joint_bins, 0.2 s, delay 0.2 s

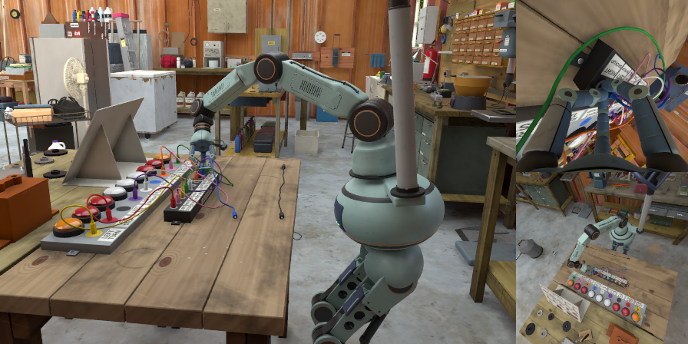R joints 25 54 64 36 85 -137, 530 -106 50, -13 66 -74, -9 74 67, 0, tips 0 2 138, 12 1 145, -8 7 144. Torso joints 266. Base. Camera 200 1369 464, 9 -96 -27, -100 -9 1

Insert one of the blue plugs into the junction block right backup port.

128 128 128 128 128 128 20 128 108 136 153 141 144 105 142 143 128 128 128 128
